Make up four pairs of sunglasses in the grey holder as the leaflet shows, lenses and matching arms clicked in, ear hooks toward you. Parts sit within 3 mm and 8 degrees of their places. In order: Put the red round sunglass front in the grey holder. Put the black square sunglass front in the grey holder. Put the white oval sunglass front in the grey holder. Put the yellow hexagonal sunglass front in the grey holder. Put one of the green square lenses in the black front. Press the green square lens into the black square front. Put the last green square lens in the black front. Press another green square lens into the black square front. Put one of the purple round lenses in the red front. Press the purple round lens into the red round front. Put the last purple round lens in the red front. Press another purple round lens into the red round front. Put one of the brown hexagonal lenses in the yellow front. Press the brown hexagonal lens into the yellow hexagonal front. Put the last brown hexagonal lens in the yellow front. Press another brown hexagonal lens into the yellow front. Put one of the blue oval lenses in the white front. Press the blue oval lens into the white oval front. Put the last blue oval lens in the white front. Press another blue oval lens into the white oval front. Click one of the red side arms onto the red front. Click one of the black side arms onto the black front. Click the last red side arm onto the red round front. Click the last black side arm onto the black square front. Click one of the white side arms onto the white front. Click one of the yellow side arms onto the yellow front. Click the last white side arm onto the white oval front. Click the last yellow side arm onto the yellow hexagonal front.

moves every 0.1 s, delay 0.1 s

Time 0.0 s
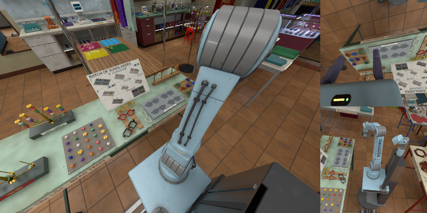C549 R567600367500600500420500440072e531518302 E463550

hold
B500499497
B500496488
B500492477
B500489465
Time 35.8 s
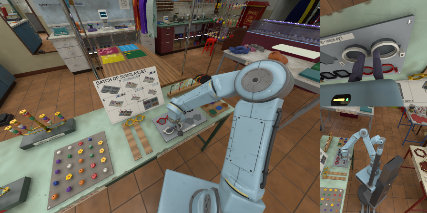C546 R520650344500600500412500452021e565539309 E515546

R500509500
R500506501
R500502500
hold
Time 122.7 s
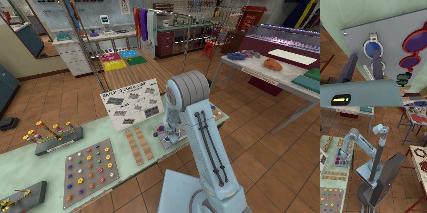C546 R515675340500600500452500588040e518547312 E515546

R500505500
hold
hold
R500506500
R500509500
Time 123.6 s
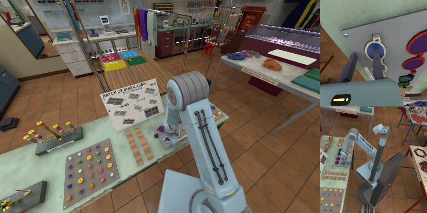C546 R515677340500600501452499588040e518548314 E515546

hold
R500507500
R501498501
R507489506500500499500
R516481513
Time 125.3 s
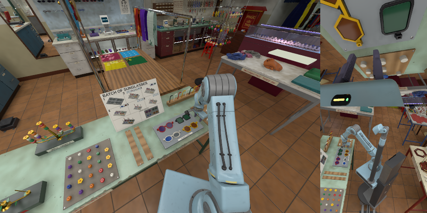C546 R574668386507600504452500588043e551558329 E515546

R550498539501501498500
R549498539502501498500
R548498538502500498500
R546499537
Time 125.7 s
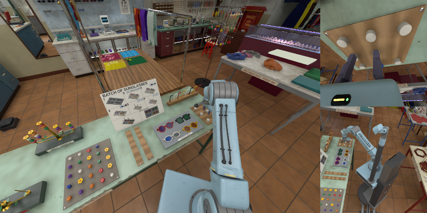C546 R596667403510599505452500588043e563570336 E515546

R539499531501500499500
R534499527501500498500
R528498523
R518500515
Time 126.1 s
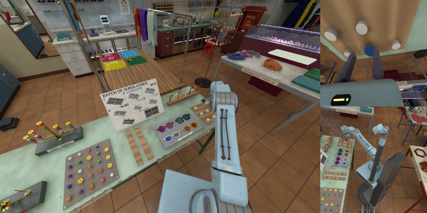C546 R613666415512599506452501588043e574587341 E515546

R508500506
R501499502
R501500501501500500500
hold
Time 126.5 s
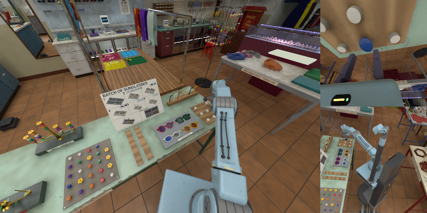C546 R616667418512599506452500588043e578595342 E515546

hold
hold
R499501500
R500505500
R501510501
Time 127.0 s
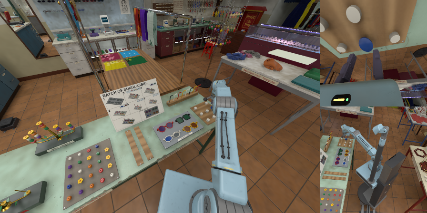C546 R616667418512599507452500588043e578596342 E515546

R502514501
R502514501
R501512501
R501509501
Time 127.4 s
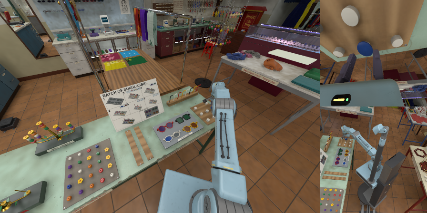C546 R617672419512599506452500588043e579600343 E515546

hold
hold
hold
R500500500500500500490
hold
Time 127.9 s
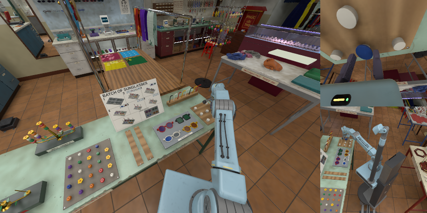C546 R617674419512599507452500588043e580601343 E515546

hold
hold
R500500500500500500496
hold
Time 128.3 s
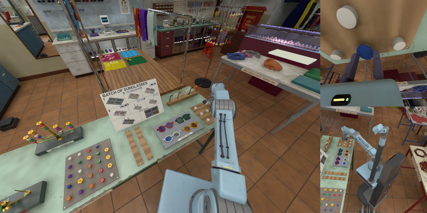C546 R617674419512599507452500588035e580601343 E515546

hold
R500495500
R498489499
R491484494
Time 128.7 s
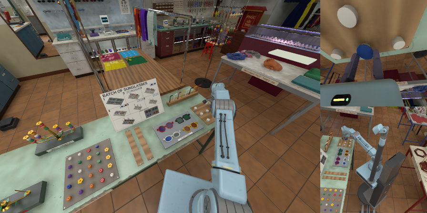C546 R617673419512599507452500588035e580600343 E515546

R483482488
R474488480
R467497475
R463502472
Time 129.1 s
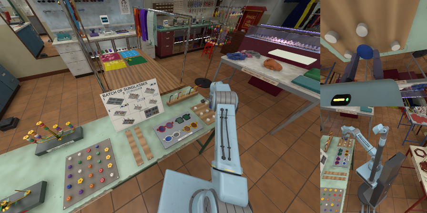C546 R606667411512599507452500588035e571581340 E515546

R458502469
R451502464
R448503461
R447504460
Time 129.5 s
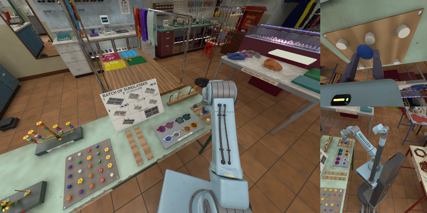C546 R589668398512599507452500588035e561569335 E515546

R448503461
R449503461
R448503461
R449503462
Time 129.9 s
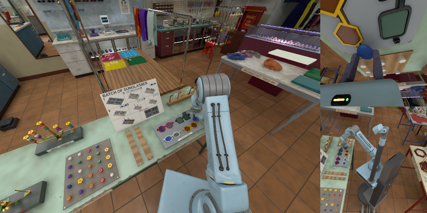C546 R563670379512599507452500588035e542556326 E515546

R448503461
R448503460
R449503462
R452503465
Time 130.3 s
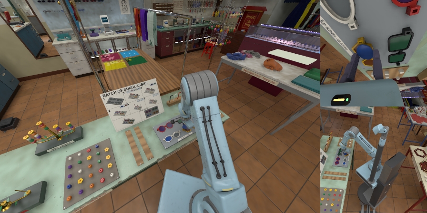C546 R544671365513599507452500588035e530551320 E515546

R461502470
R474502479
R488501491
R496500498
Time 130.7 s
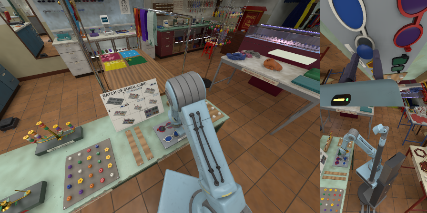C546 R528672353513599507452500588035e516549312 E515546

hold
hold
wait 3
R500503500
R500505500
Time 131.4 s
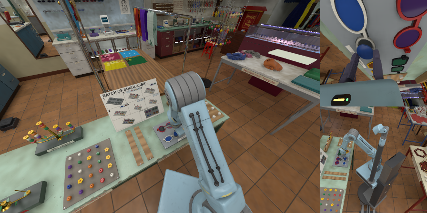C546 R528672353512599507452500588035e516549312 E515546

R500507500
R500508500
R500507500
R500505500
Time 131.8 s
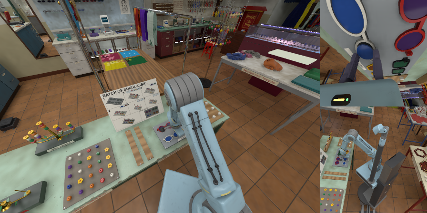C546 R528675353512599507452500588035e516551314 E515546

hold
hold
R500501500500501500510
R500501500500501500505
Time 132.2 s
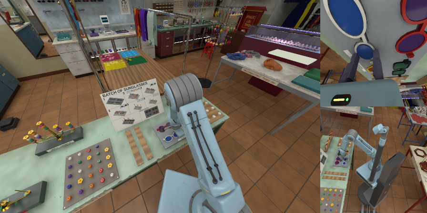C546 R529676353513599506453500588035e516551315 E515546

hold
hold
R500499499
R500497499
R501495496499500503500
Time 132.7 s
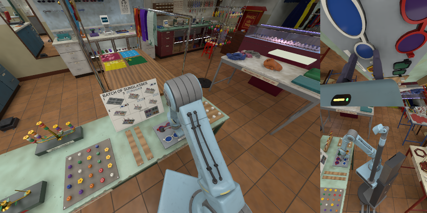C546 R529675353513599506453500588040e516551314 E515546

R504495490496500507500
R506498488495500508500
R504503490496499507500
R502507494498499505500
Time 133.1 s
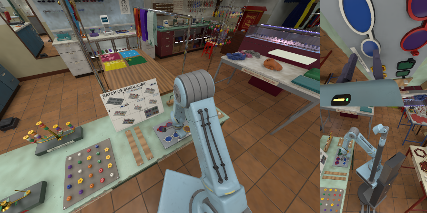C546 R530674349503600501453501588040e528548316 E515546

R502508497
R500505499
R499502500
hold
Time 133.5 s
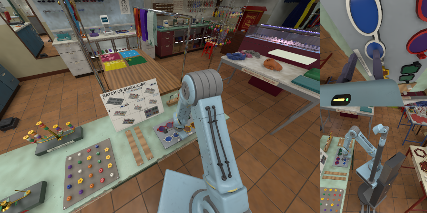C546 R530676348500600500452500588040e530549318 E515546

hold
R500506500
R500509500
R500512500
R499514500
R499514500
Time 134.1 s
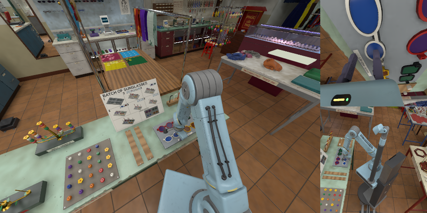C546 R530677349500600501452499588040e530549319 E515546

hold
hold
R500508500
R500500500
R499487500
